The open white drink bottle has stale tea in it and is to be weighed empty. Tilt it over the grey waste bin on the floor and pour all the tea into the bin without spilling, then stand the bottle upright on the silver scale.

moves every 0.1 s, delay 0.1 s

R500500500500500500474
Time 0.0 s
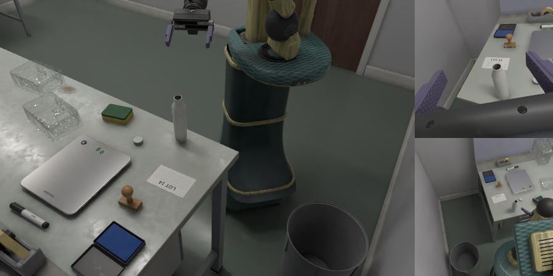C542 R484615479488531406401501513110e525530515

R494500498500498500500
R485501496501494500500
R477507493502491500500
R473514490502489501500
R475524489502486501500
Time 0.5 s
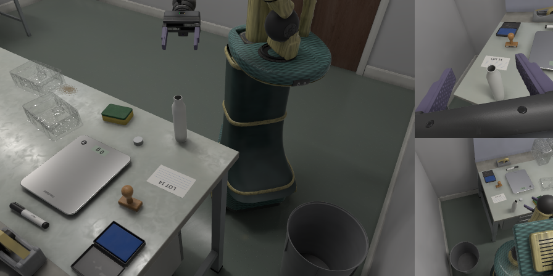C542 R476617477497533406400501503084e519532512

R478535489502484501500
R484542489503484501500
R492546490503484501500
R499544492502485501500
R502540494502487501500
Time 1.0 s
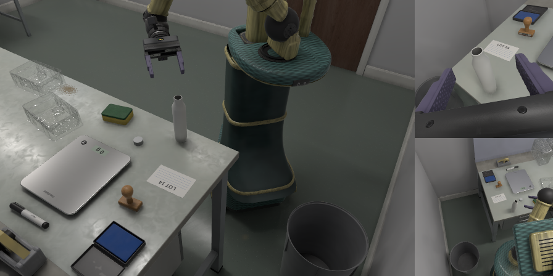C542 R468638471525538411404500473084e495550503

R503533496502490501500
R503526497502492501500
R502517498501494500500
R501507499
hold
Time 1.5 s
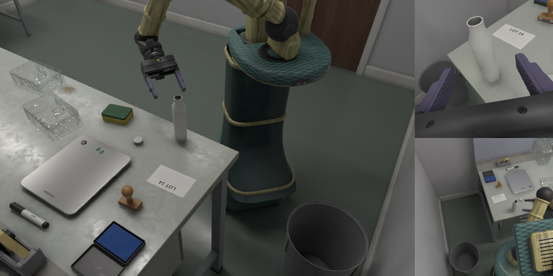C542 R469653469539540417409500458084e485564499

hold
hold
hold
R502505496
R504512491
R506517487
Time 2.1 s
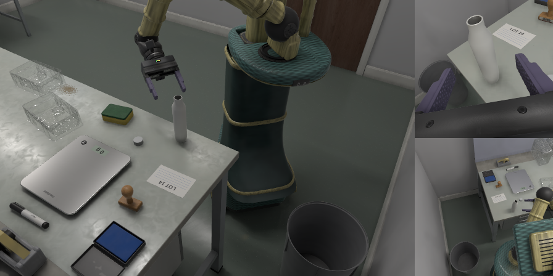C542 R469653469538540417409500458084e485564498

R508518485
R509519482
R510520479501500500495
R510519478
R510515480500500501492e501510484
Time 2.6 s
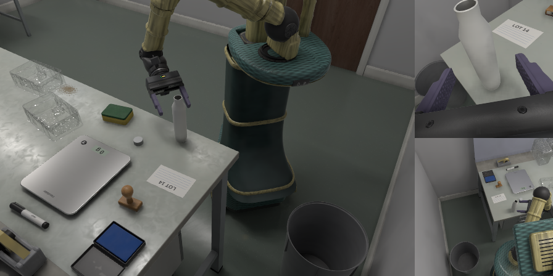C542 R473664459538540417409500458082e483570493

R508511483
R507508485500500500494
R506506488
R504505491
R502502495
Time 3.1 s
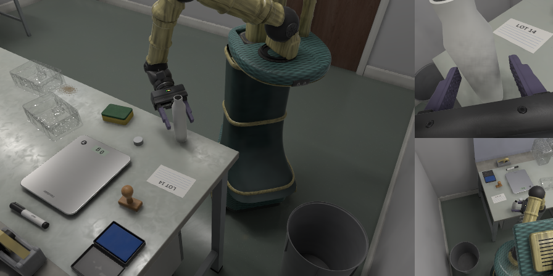C542 R477670450538541417409500458068e484574486

hold
hold
R500500500500500500462
hold
hold
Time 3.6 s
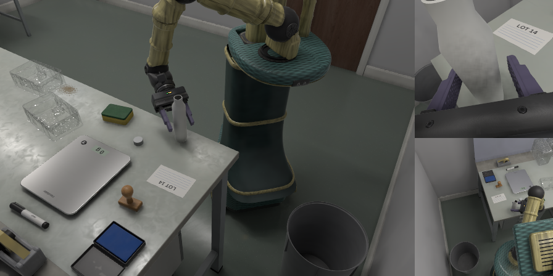C542 R478670449538541417409500458052e484575485

hold
hold
hold
R500493500
R500486500
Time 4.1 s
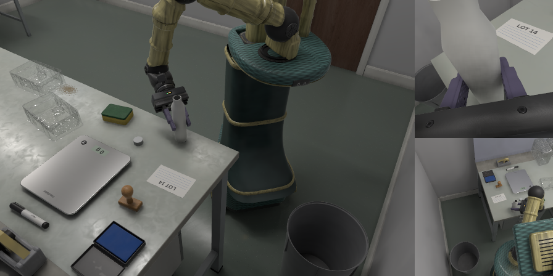C542 R478670449538541417409500458040e484575485

R500480500
R500477500
R500478500
R500481500
R500489500
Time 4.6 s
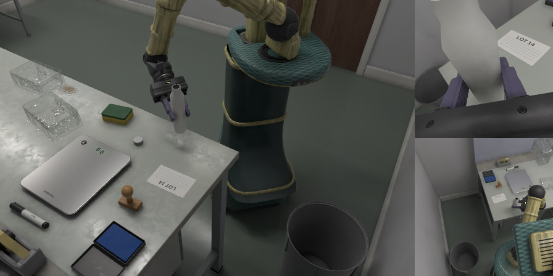C542 R478660449538541417409500458040e488566487

hold
hold
R511499496
R523498491500499500500
R532497486500497500500
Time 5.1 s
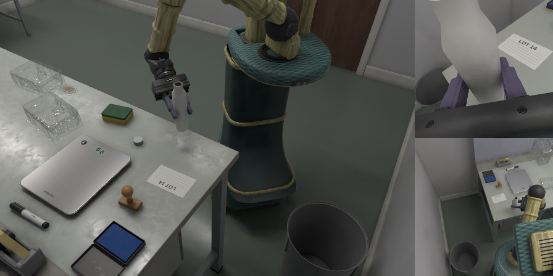C542 R481658448538541417409500458040e490564487

R538497484500496500500
R544497482500496500500
R550497480500495500500e521490481
R551498479500494500500
R551500479500493500500
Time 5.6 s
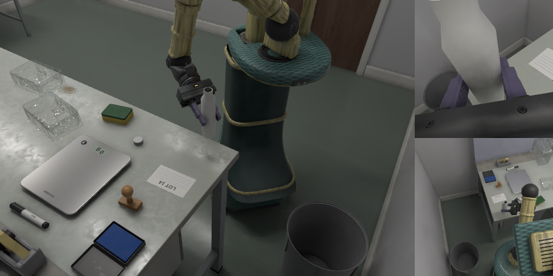C542 R504656438545541420413500451040e499558480

R551502480500493500500
R551504480500493500500
R550508480500493500500
R549512480500492500500
R549515481500492500500
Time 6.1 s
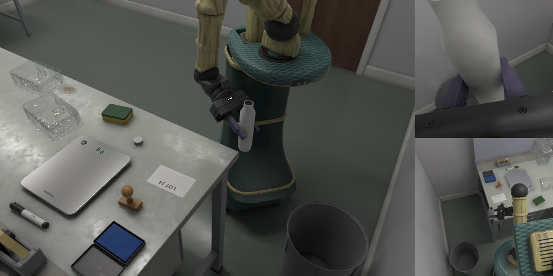C542 R532660425555541427420500440040e509558468

R547518483500492500500
R545521484500492500500
R546525482500492500500
R545529482500492500500
R543532484500491500500e521533468
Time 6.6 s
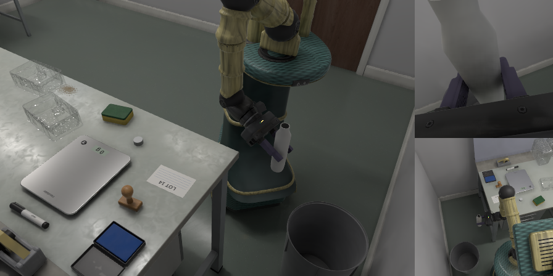C542 R557672415565541436430500429040e518568453

R540534486500491500500
R537536486500492500500
R532539487500493500500
R531541489500492500500
R531541488500492500500
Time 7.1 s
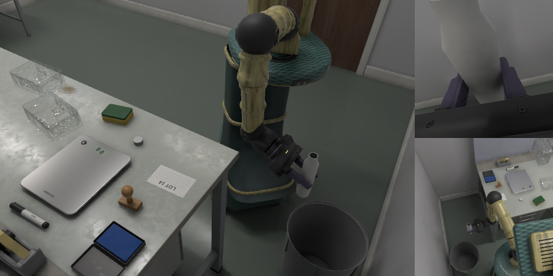C542 R578692408575540448443500418040e528588437

R531542488500492501500
R531542489500493501500
R531542489500493500500
R530542488500493500500e524544491
R530543489500493500500
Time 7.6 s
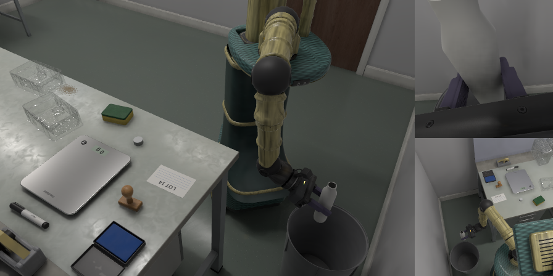C542 R595715401582540460456500410040e538612429

R531543490500494501500
R531542489500494501500
R530541488500495500500e527544503
R529541488500495500500e528546506
R526537490500496501500e525543508
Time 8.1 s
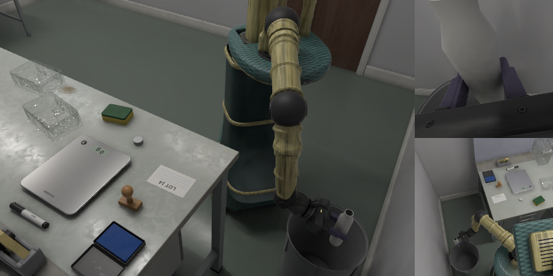C542 R612739394586540470467501406040e552636427

R522532491499497501500e522539510
R518526492
R514520494500499500500
R507510496
hold
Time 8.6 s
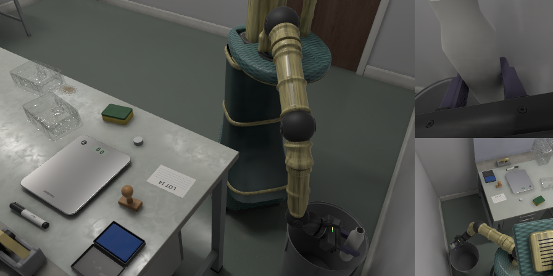C542 R623754390588541474472500404040e564656433

R500499500
R500499500
R500499500499500500500
R499499500495498501500
R499499500490495503500
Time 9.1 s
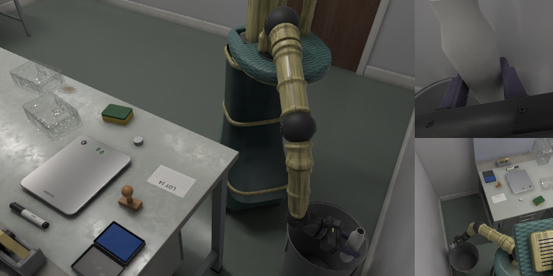C542 R623754390588540474472499404040e564658433

R500500500485493505500
R500499500481491505500
R500499500479490506500
R500499500477489507500
R500499500476489507500
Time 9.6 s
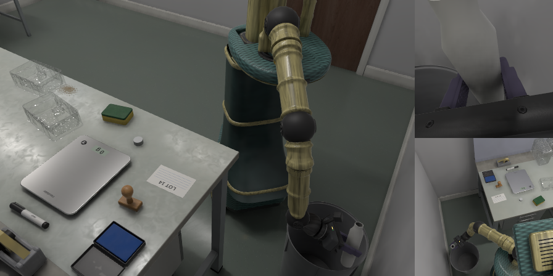C542 R623754389587541474488465407040e564657433

R500500500477489506500e504499501
R500500500477489506500
R500499501478489506500
R499499500479491506500
R500499500481491506500
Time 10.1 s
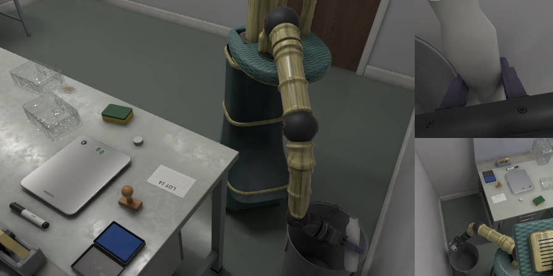C542 R623754390588541474512429430040e566657433

R500500500483492505500
R500500500484493504500
R500500500485493504500
R500499500487493504500
R500499500487494504500e505499500
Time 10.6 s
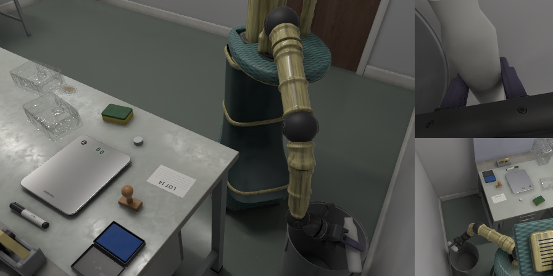C542 R623754389588541474528414458040e566658433

R500499500487494504500
R500499501487494503500
R500499500487494503500
R500500500488494504500
R500499500488494504500
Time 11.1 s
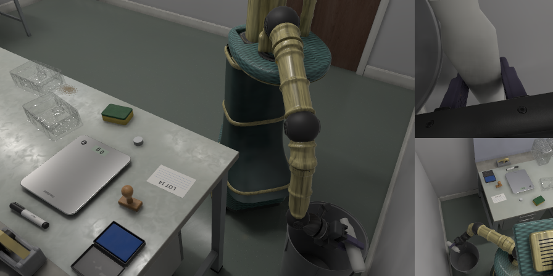C542 R623754389588541474537409484040e567657433

R500499500487494503500
R500499500487494503500
R500500501487494504500
R500499500487495504500
R499499500487494504500
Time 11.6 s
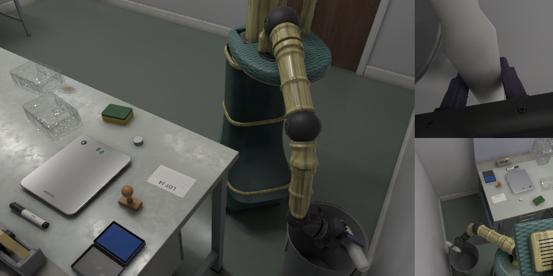C542 R623754390588541474545411511040e568657433

R499499500487494504500
R500500500486494504500
R500500500485493504500
R500500500485492504500e505500501
R500499500485492504500
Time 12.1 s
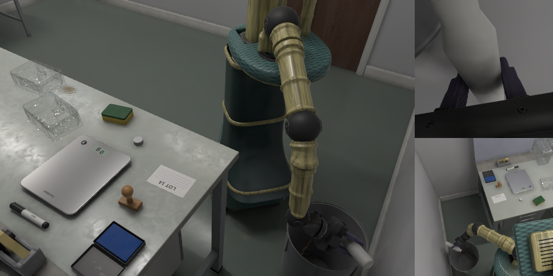C542 R623754389588541474548421539040e568657433

R501499501484493504500
R500500500484493505500
R500500500484493505500
R500499500485493504500
R499500501487494504500
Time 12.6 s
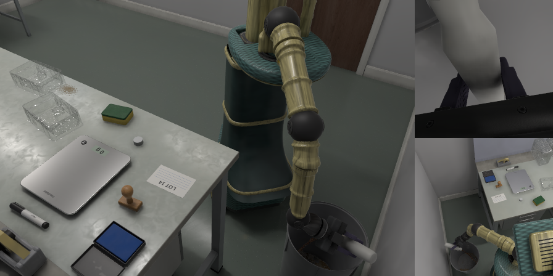C542 R623754389587541474547442566039e570657433

R499500500489495503500
R500500500492496502500
R500500500494497502500
R500499500494497502500
R500499500494497502500
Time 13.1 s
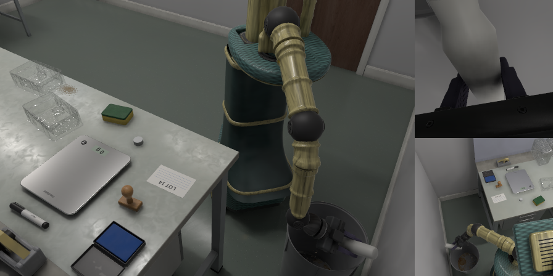C542 R623754389587541474544457579039e570657434

hold
hold
hold
R500498500505502498500
R500496500510505497500
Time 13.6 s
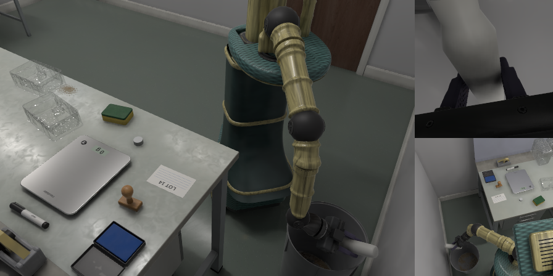C542 R623754390588541474543460581039e570657433

R500494500513506496500
R500493500515507496500e502493497
R500492500518509495500
R500491500520510494500
R499490501523510493500
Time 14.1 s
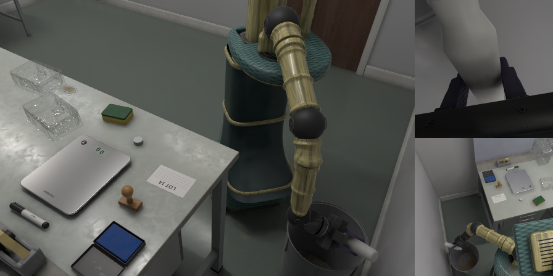C542 R623750390587541473548435559039e570654432

R499487500525511493500
R500486500526512493500
R499485500526512493500
R497483500526512492500
R497481500525512492500
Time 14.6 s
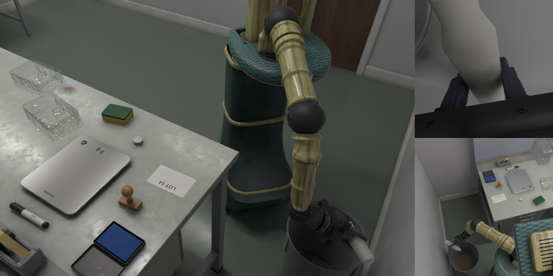C542 R622743390587541474545411511039e567646429

R496480501525512492500e496480495
R494478500526512493500
R492476500526511493500
R489473501526512492500
R485471501525513492500
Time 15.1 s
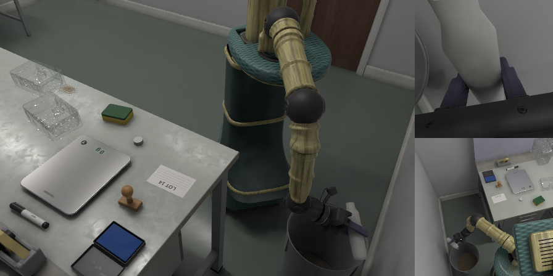C542 R619732390587541474528413459039e563634427

R480468501524514492500
R474466501524516492500
R468465502523517492500
R460464502522517492500
R453464502521518491500e468463508
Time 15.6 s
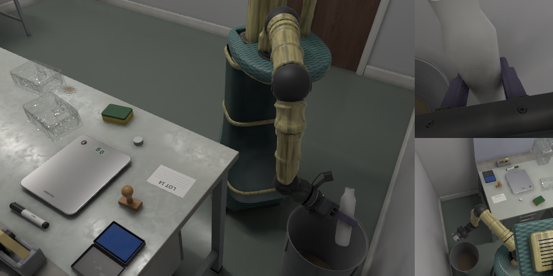C542 R605714391585541466498439421039e551616426

R449463502518518491500
R449463502516518491500
R447463502515519492500
R447463502514519492500
R448463502512518492500
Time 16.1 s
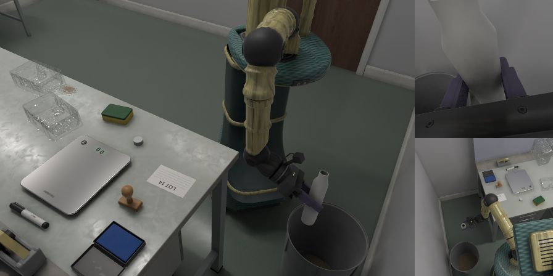C542 R577694392577541451460470413039e532595433

R448463502510518492500
R447463502509518492500e479466525
R446464502508518493500
R445466502506518494500
R443468502505518494500
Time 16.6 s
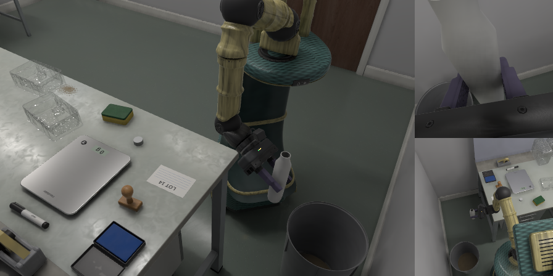C542 R548674394563541434430493429039e519576447

R441470502503516496500
R441472502501515498500
R440475503500515499500
R438477504500515499500
R437479504500514500500
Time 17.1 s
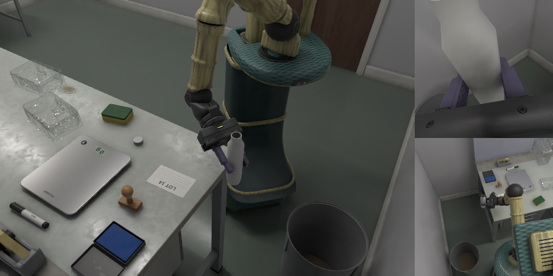C542 R515659396543540419412500453039e511563462

R436482504500514501500
R436485504500514500500
R435488504500514500500
R434490505500514500500e489504508
R434493505500514500500
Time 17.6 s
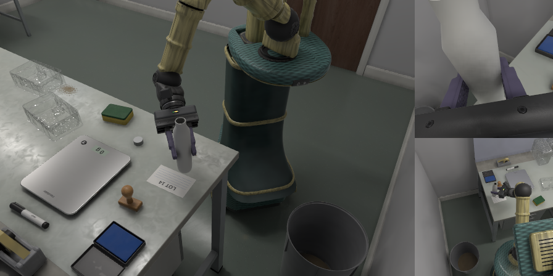C542 R480650398521541411403500477039e504560471

R435496505500513501500
R434498505500513501500
R434499505500512500500
R434500506500511500500
R434501506500511500500
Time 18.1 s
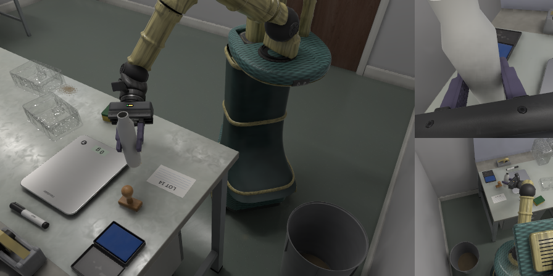C542 R444649401500541409400500500039e495567475

R436501506499510501500
R439505505499509501500
R442509505500508500500
R451514504500506500500
R461519503500504501500e483542501
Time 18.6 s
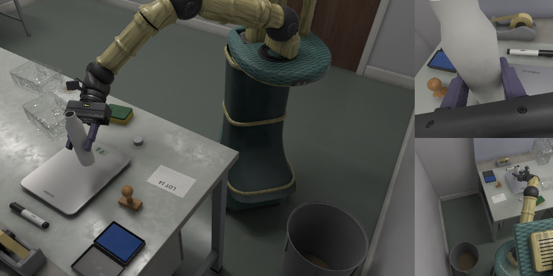C542 R411651405486541410401501516039e483583478

R471522503e486540501
R481523501
R489520500
R495516500
R498508500
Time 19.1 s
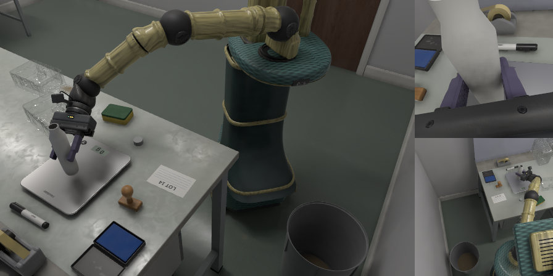C542 R399662406483541410402500518039e476603479

hold
hold
R501500500
hold
R500502500
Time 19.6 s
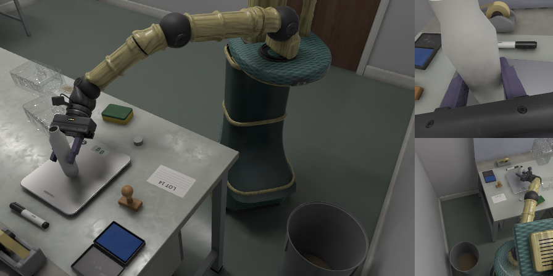C542 R399663406483541410402500518039e476605480

R500504500
R500506500
R500505500
R500505500
R500500500
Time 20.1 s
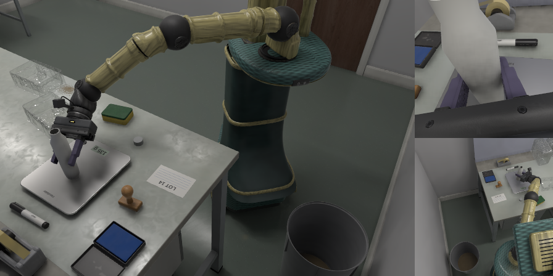C542 R399665406483541410402500518039e475607480

hold
hold
hold
hold
hold
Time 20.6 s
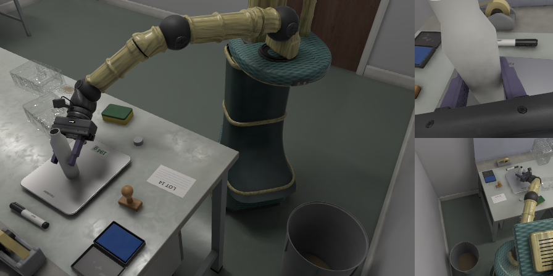C542 R399665406483541410402500518039e475607480

R500500500500500500522
hold
hold
hold
R501498502500500500522
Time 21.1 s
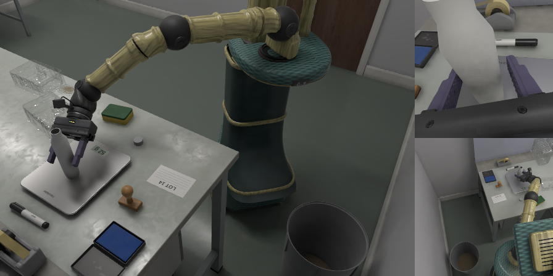C542 R399666406483541410402500518061e475607480

R502496508
R502493514
R503489521
R505485526
R506479530
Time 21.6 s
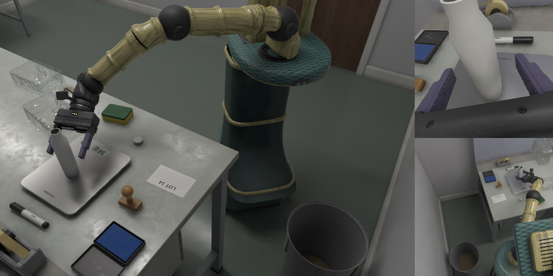C542 R400662413483541410402500519083e475600482

R505474531
R504471527
R504471522
R503474517
R502479513
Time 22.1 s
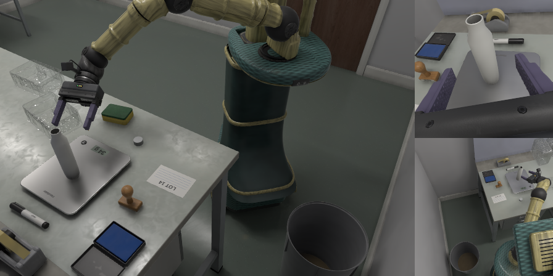C542 R403648427483540410402499519083e478583489

R501488507
hold
hold
R500500500
hold
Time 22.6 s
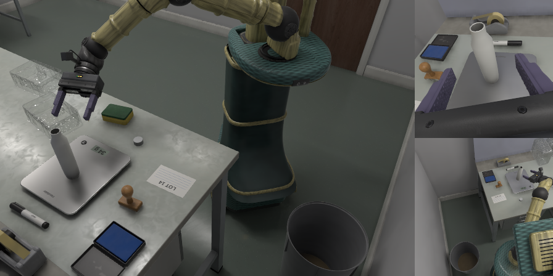C542 R403644430483541410402500518083e479578491

hold
hold
hold
hold
hold
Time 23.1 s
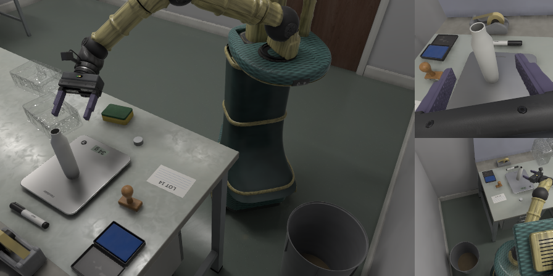C542 R403643430483541410402500518083e479578491

hold
hold
hold
hold
hold
